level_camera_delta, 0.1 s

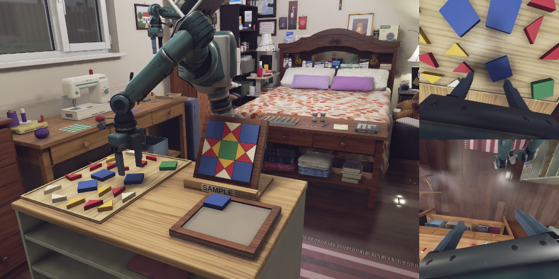R -285 81 1845, 0 100 0, -13 0 -99, 110. L -263 395 956, 0 100 0, 51 0 86, 66. Base. Camera 461, -1 31 95, 100 3 0

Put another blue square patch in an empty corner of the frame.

R500500500 L452500528500502500500 B500500500
